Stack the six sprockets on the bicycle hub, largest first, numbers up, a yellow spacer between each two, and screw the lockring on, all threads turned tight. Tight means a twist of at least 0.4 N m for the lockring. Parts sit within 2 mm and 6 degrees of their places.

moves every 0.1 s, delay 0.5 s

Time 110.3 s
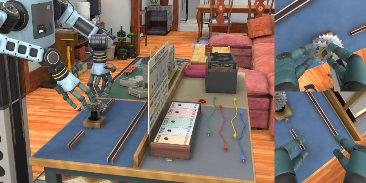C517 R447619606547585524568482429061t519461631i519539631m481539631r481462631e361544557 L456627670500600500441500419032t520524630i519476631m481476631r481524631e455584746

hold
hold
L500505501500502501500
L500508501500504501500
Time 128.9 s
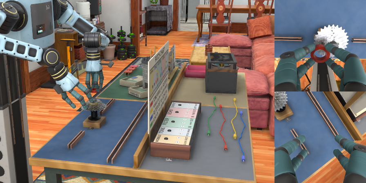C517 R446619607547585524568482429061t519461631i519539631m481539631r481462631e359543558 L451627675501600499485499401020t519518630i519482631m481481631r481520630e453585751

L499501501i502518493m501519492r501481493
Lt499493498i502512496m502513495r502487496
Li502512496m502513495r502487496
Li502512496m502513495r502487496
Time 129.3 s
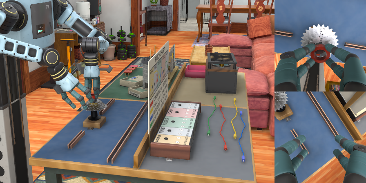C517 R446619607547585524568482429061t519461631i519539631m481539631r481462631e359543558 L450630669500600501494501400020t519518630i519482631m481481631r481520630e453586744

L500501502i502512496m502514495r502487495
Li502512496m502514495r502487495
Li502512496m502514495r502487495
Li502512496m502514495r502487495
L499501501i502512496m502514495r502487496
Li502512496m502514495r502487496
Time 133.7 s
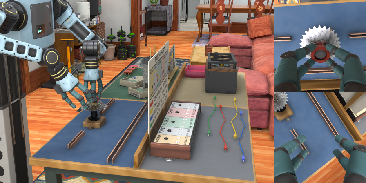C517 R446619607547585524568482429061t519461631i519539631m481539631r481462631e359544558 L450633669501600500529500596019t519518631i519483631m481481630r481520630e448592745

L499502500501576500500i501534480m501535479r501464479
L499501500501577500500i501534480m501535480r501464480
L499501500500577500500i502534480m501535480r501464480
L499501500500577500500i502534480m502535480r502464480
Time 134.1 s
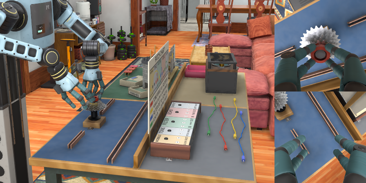C517 R446619607547585524568482429061t519461631i519539631m481539631r481462631e359544558 L450633669501600500568500573017t519517630i519484630m481482630r481519630e451588746

L499501500500577500500i502534480m502535480r502464480
L499501500500576500500i502534480m502535480r502465480
L499501500500576500500i502534480m502535480r502465480
L499501500500576500500i502534480m502535480r502465480
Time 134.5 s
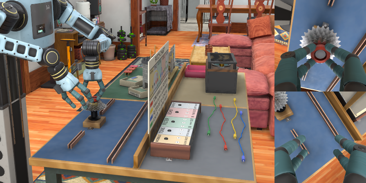C517 R446619607547585524568482429061t519461631i519539631m481539631r481462631e359544558 L450634670500600500599500490017t519517630i519484630m481482630r481519630e457580746

L499501500500576500500i502534480m502535480r502465480
L499501500500577500500i502534480m502535480r502464480
L499501500500577500500i502534480m502535480r502465480
L499501501500577500500i502534479m502535479r502465479
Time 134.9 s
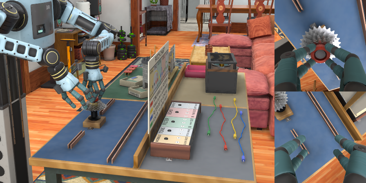C517 R446619607547585524568482429061t519461631i519539631m481539631r481462631e359544558 L450634670500600500560500420017t519517630i519484630m481482630r481519630e461574745

L499501501500576500500i502534479m502535479r502465479
L499501501500576500500i502534480m502535480r502465480
L499501501500576500500i502534480m502535480r502465480
L499501501500576500500i502534480m502535480r502465480
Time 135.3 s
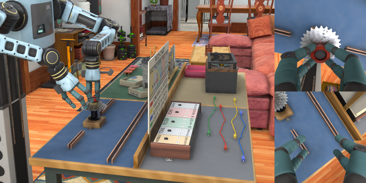C517 R446619607547585524568482429061t519461631i519539631m481539631r481462631e359544558 L451634669500600500481500402017t519517630i519484630m481482630r481519630e464568744

L499501501500576500500i502534480m502535480r502465480
L499501501500576500500i502534479m502535479r502465479
L499501501500576500500i502534479m502535479r502465479
L499501501500576501500i502534480m502535480r502465480
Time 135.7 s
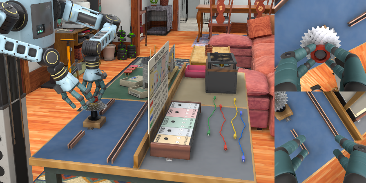C517 R446619607547585524568482429061t519461631i519539631m481539631r481462631e359544558 L450634669500600500415500448017t519517630i519484630m481482630r481519630e465563742

L499501501500576501500i502534480m502535480r502465480
L499501501500576500500i502534480m502535480r502465480
L499501501500576500500i502534480m502535480r502464480
L499501501500576500500i502534479m502535479r502465479
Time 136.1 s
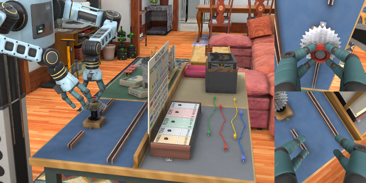C517 R446619607547585524568482429061t519461631i519539631m481539631r481462631e359544558 L450634669501600500404501527017t519517630i519484630m481482630r481519630e467559741

L500501501500564500500i502534480m502535480r502464480
L500501501500542500500i502534480m502535480r502465480
Li502534480m502535480r502464480
Li502534480m502535480r502464480
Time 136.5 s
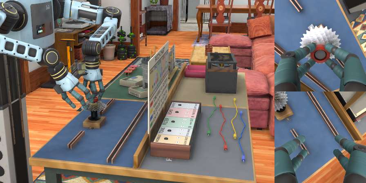C517 R446619607547585524568482429061t519461631i519539631m481539631r481462631e359544558 L450634669500600500455500589017t519517630i519484630m481482630r481519630e468555739

Li502534479m502535479r502464479
Li502534479m502535479r502464479
Lt499483492i502527486m502528486r502472486
L500501501500499500500t500494498i501510497m501510497r501490497
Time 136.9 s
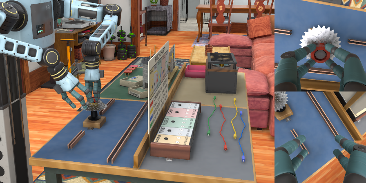C517 R446619607547585524568482429061t519461631i519539631m481539631r481462631e359544558 L450634669500600500514500599017t519517630i519484630m481482630r481519630e468552739

L500502501500494500500t500501500i500499500m500499500r500501500
L500502501500476500500t500503500i500497500m500497500r500503500
L500502501500455500500t500504500i500495500m500495500r500504500
L500502501500438500500t499506500i500492500m500494500r500505500
L500502501500430500500t499507501i500491501m500493501r500506501
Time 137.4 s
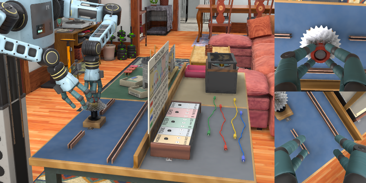C517 R446619607547585524568482429061t519461631i519539631m481539631r481462631e359544558 L450634669500600500520500598018t520517630i519483630m481482630r481520630e468552738

L500501501500428500500t499504501i500492501m500497501r500503501
L499501501500428500500i500498500r500500501
L498501501499428500500r500499500
L499501501500427499500
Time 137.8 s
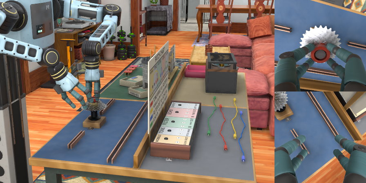C517 R446619607547585524568482429061t519461631i519539631m481539631r481462631e359544558 L450634669500600500484500599028t520522630i519478631m481477630r481524630e468554739

L499501501500427499500i500501500
L499501502500427500500
L499501501499427500500
L499501502499427500500
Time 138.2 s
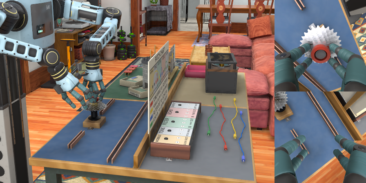C517 R446619607547585524568482429061t519461631i519539631m481539631r481462631e359544558 L450634669500600500419500558038t519526631i519473631m481474631r481527631e467558740

L499500501500427499500
L499501501500428500500
L499501501500428500500
L500501501500427500500
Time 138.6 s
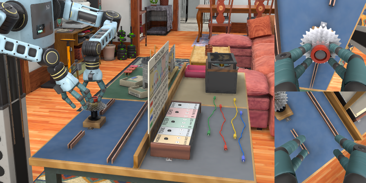C517 R446619607547585524568482429061t519461631i519539631m481539631r481462631e359544558 L450634669500600500400500493037t519526631i519474631m481474631r481526631e466561741

L499501501500427500500
L499501501500427499500
L499501501500427499500
L499501501500428499500
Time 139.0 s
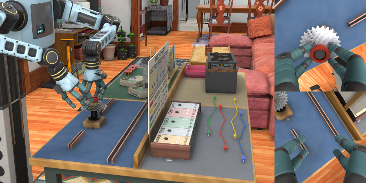C517 R446619607547585524568482429061t519461631i519539631m481539631r481462631e359544558 L450634669500600500443500418037t519526631i519474631m481474631r481526631e464567743

L499501501500428500500
L499501501500428500500
L499501502500427500500
L500501501500427500500
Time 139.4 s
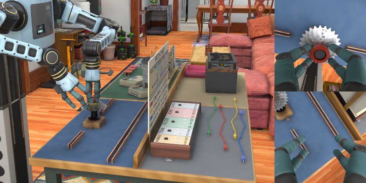C517 R446619607547585524568482429061t519461631i519539631m481539631r481462631e359544558 L450634669500600500509500400037t519526631i519474631m481474631r481526631e463571744

L500501501500427500500
L500501501500427500500
L499501501500427499500
L499501501500427499500
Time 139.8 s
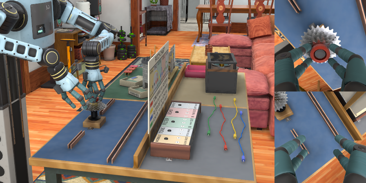C517 R446619607547585524568482429061t519461631i519539631m481539631r481462631e359544558 L450634669500600500583500444037t519526631i519474631m481474631r481526631e459577745

L499501501500428499500
L499501501500431500500
L499501501500449500500
hold
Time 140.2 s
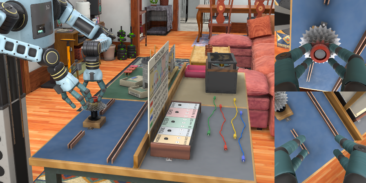C517 R446619607547585524568482429061t519461631i519539631m481539631r481462631e359544558 L450634669500600500598500520037t519526631i519474631m481474631r481526631e455583746

hold
hold
hold
hold
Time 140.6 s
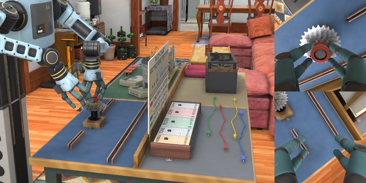C517 R446619607547585524568482429061t519461631i519539631m481539631r481462631e359544558 L450634669500600500564500576037t519526631i519474631m481474631r481526631e452588745

L499501502499501500500t500495500i500505500m500505500r500495500
L499501502499503500500
L499501501500507500500t500495500i500505500m500505500r500495500
L499501501500514500500t500495500i500505500m500505500r500495500
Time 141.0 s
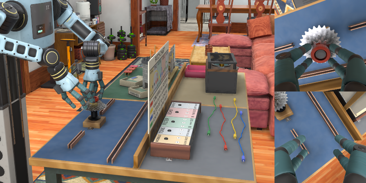C517 R446619607547585524568482429061t519461631i519539631m481539631r481462631e359544558 L450634669500600500551500586037t519526631i519474631m481474631r481526631e450590745

L499501501500532500500t500495500i500505500m500505500r500500501
L499501501500551500500t500500499i500505500m500501500r500501500
L499501501500566500500t500495498i500508497m500508497r500491497
L500501501500573500500t500484494i500521491m500523490r500475490
L500501502500576500500t500475489i500533482m500534481r500463480
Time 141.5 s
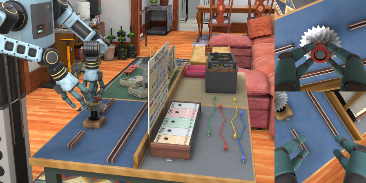C517 R446619607547585524568482429061t519461631i519539631m481539631r481462631e359544558 L450634669500600500556500583026t519521631i519479631m481479631r481522631e450589745

L500500502500577500500t499474487i500535479m500536478r500462478
L499500502500577500500t499476488i500535479m500536479r500464479
L499500502500577500500t499477489
L499500502500577500500
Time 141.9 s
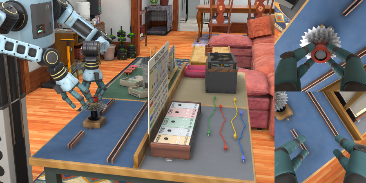C517 R446619607547585524568482429061t519461631i519539631m481539631r481462631e359544558 L450634669500600500593500536021t519519631i519482631m481482631r481520631e454584746

L499500502500577500500
L500499502500577500500
L500499501500577500500
L500499501500577500500
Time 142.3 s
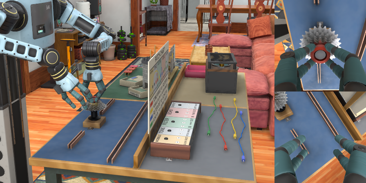C517 R446619607547585524568482429061t519461631i519539631m481539631r481462631e359544558 L450634669500600500589500455018t520517630i519483630m481483630r481518630e459578746

L500499501500577500500
L500499501499577500500
L500499501499577500500
L500499501500577500500
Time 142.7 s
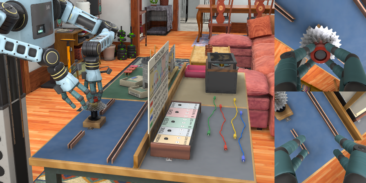C517 R446619607547585524568482429061t519461631i519539631m481539631r481462631e359544558 L450634669500600500526500404018t520516630i519483630m481483630r481518630e462572745

L500499501500577500500
L500499501500577500500
L500499501500577500500
L500499501500577500500
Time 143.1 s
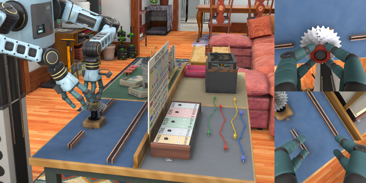C517 R446619607547585524568482429061t519461631i519539631m481539631r481462631e359544558 L450634669500600500455500411018t520516630i519483630m481483630r481518630e464568744

L500499501500577500500
L500499501500577500500
L500499501500577500500
L499499501500577500500
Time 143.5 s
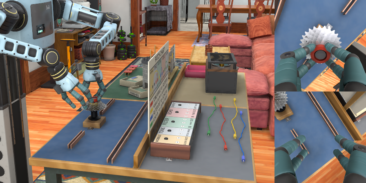C517 R446619607547585524568482429061t519461631i519539631m481539631r481462631e359544558 L450634669500600500404500474018t520517630i519483630m481483630r481518630e466563742

L499499501500577500500t498478489i501535479m501535479r501464479
L499499501500577500500
L499499501500574500500
L499499501500554500500
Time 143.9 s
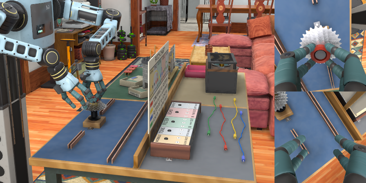C517 R446619607547585524568482429061t519461631i519539631m481539631r481462631e359544558 L450634669500600500422500562018t520517630i519483630m481483630r481518630e467557740

L500499501500532500500i501535479m501535479r501464479
Li501535479m501535479r501464479
Li501535479m501535479r501464479
Li501535479m501535479r501464479
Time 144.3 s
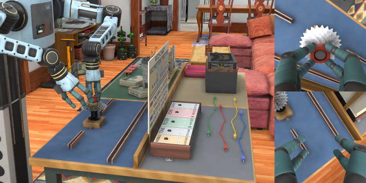C517 R446619607547585524568482429061t519461631i519539631m481539631r481462631e359544558 L450634669500600500493500600018t520517630i519483630m481483630r481518630e468554739

Li501535479m501535479r501464479
L500499501500499500500t499488496i501520492m501519492r501480492
L500499501500497500500t500499500i500501500m500499500r500501500
L500500501500485500500t500502500i500498500m500498500r500502500
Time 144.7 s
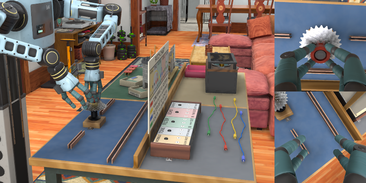C517 R446619607547585524568482429061t519461631i519539631m481539631r481462631e359544558 L450634669500600500521500598018t520517630i519483630m481483630r481518630e468552739

L500500501500465500500t500504500i500496500m500497500r500504500
L500501501500446500500t499506500i500494500m500495500r500505500
L499501502500434500500t499506500i500493500m500494500r500506500
L499501502500429500500t499505500i500494500r500505500
L498501502500427500500t499502500i500497500r500502500
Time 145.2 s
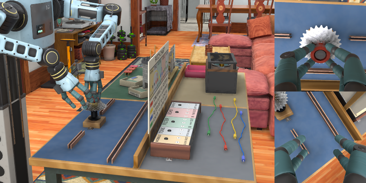C517 R446619607547585524568482429061t519461631i519539631m481539631r481462631e359544558 L450634669500600500518500598022t520519631i519481631m481480631r481520631e468552739

L499501502500427500500i500499500m500499500
L499501501500427500500i500501500
L499501501500427500500
L499501501500427500500
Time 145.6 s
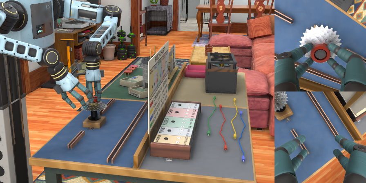C517 R446619607547585524568482429061t519461631i519539631m481539631r481462631e359544558 L451634669500600500456500590036t519526631i519474631m481475631r481526631e467555740

L499501501500427499500
L499501501500427499500
L499501501500427499500
L499501501499427500500
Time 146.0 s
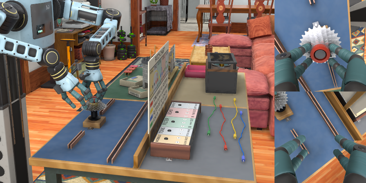C517 R446619607547585524568482429061t519461631i519539631m481539631r481462631e359544558 L450634669500600500405500532037t518526631i519474631m481474631r481527631e467559741

L499501501499427500500
L499501501499428500500
L499501502500428500500
L500501501500427500500
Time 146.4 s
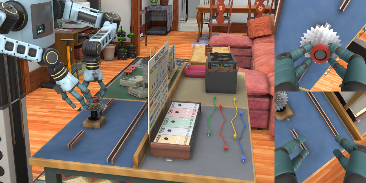C517 R446619607547585524568482429061t519461631i519539631m481539631r481462631e359544558 L450634669500600500411500455036t518526631i519474631m481474631r481527631e465564742

L500501501500427500500
L500501501500427500500
L499501501500427500500
L499501501500427500500
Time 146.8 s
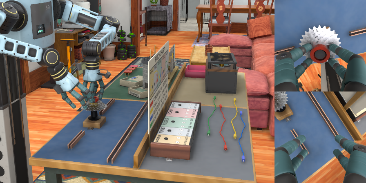C517 R446619607547585524568482429061t519461631i519539631m481539631r481462631e359544558 L450634669500600499469499405036t518526631i519474631m481474631r481527631e463569744

L499500501500427500500
L499500501500428500500
L499501501500428500500
L499501501500427500500
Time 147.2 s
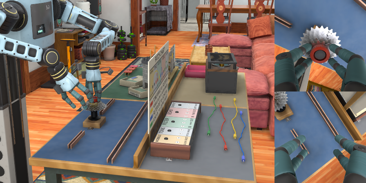C517 R446619607547585524568482429061t519461631i519539631m481539631r481462631e359544558 L451634669500600499538500407036t518526631i519474631m481474631r481527631e462573745

L499501501501427500500
L499501501500427500500
L499501501500427500500
L499501502500427500500
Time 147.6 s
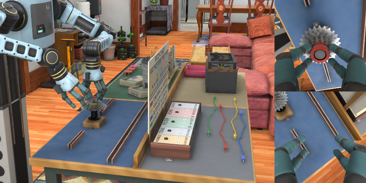C517 R446619607547585524568482429061t519461631i519539631m481539631r481462631e359544558 L450634669500600499596500471036t518526631i519474631m481474631r481527631e458580746

L499501502500439500500
L499501501500460500500
L500501501
hold
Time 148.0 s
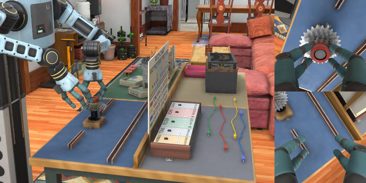C517 R446619607547585524568482429061t519461631i519539631m481539631r481462631e359544558 L450634669500600500588500548036t518526631i519474631m481474631r481527631e453586746

hold
hold
L499501501500502499500t500496500i500505500m500505500r500495500
L499501501500504500500
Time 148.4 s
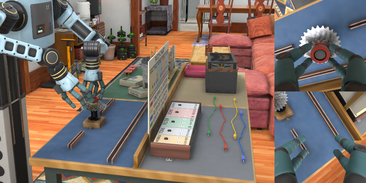C517 R446619607547585524568482429061t519461631i519539631m481539631r481462631e359544558 L450634669500600500551500586036t518526631i519474631m481474631r481527631e450590746

L499501501500507500500t500496500i500505500m500505500r500495500
L499501501500513500500t500496500i500505500m500505500r500495500
L499501501500530500500i500505500m500505500r500495500
L499501501500548500500t500501501i500500499m500499500r500495500
L499501501500562500500t500492497i500514495m500513495r500486495
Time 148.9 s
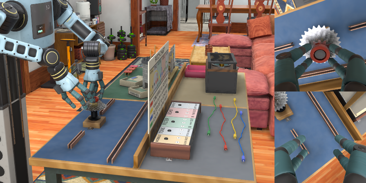C517 R446619607547585524568482429061t519461631i519539631m481539631r481462631e359544558 L450634669500600500550500587035t518525631i519475631m481475631r481526631e450590746

L499501502500569500500t500482493i500528487m500527487r500472487
L499501501500571500500t500475488i500538478m500537478r500463478
L499500502500572500500i500536479m500535479
L500500502500572500500m500534480
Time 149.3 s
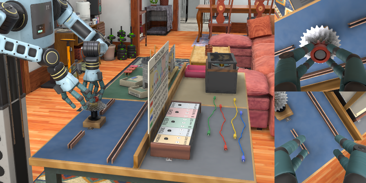C517 R446619607547585524568482429061t519461631i519539631m481539631r481462631e359544558 L450634669500600500566500575026t518521631i519479631m481480631r481521631e452588746

L500499502500572500500
L500499502500572500500t499479490
L500499502500572500500
L500500501500572500500
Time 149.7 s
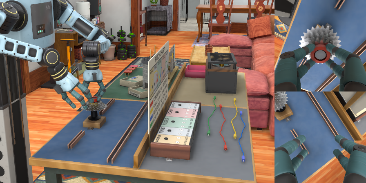C517 R446619607547585524568482429061t519461631i519539631m481539631r481462631e359544558 L450634669500600500599500512019t519518629i519483630m481483630r481518630e456582746

L500500501500572500500
L500499501500572500500
L500499501500572500500
L500499501500572500500
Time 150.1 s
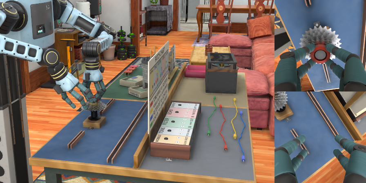C517 R446619607547585524568482429061t519461631i519539631m481539631r481462631e359544558 L450634669500600500579500438019t519518629i519483630m481483630r481518630e460576745

L500499501499572500500
L500499501499572500500
L500499501500572500500
L500499501500572500500
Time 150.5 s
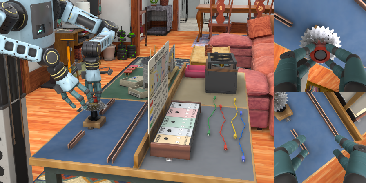C517 R446619607547585524568482429061t519461631i519539631m481539631r481462631e359544558 L450634670500600500512500401019t519518629i519483630m481483630r481518630e463571744

L500499501500572500500
L499499501500572500500
L499499501500572500500
L499499501500572500500
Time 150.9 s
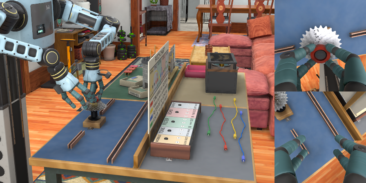C517 R446619607547585524568482429061t519461631i519539631m481539631r481462631e359544558 L450635670500600500439500421019t519518629i519483630m481483630r481518630e465566743

L499499501500572500500
L499499501500572500500
L499499501500572500500
L499499501500572500500
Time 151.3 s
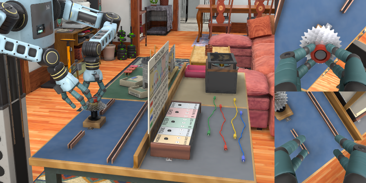C517 R446619607547585524568482429061t519461631i519539631m481539631r481462631e359544558 L450635669500600500401500487019t519518629i519483630m481483630r481518630e466561742

L499499501500572500500
L499499501500572500500
L499499501500568500500
L499499502500550500500
